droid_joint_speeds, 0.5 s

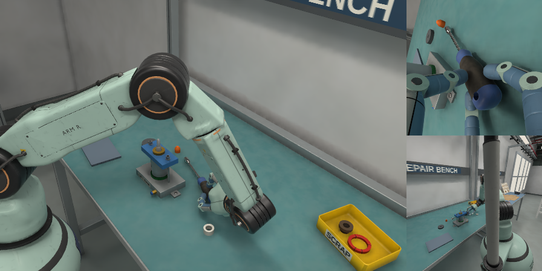R joints 44 50 96 58 79 24, 423 -163 891, 28 82 -50, -16 -47 -87, 27, tips 0 -18 144, 22 9 145, -22 8 145. Torso joints 277. Base. Camera -123 -710 1591, 57 61 -55, 74 -67 3

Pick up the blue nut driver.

[-0.02, -0.26, 0.10, -0.01, 0.08, 0.14, 0.91, 0.000, 0.000, 0.000, 0.000, 0.000, 0.000, 0.000, 0.000, 0.000, 0.000, 0.000, 0.000, 0.000]
